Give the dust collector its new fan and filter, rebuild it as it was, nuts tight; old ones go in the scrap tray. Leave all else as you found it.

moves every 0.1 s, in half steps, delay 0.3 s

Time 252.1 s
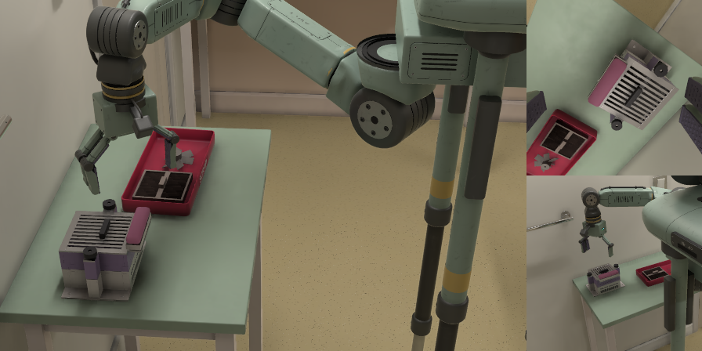C533 R450685530500600500412500452120e486640612

done
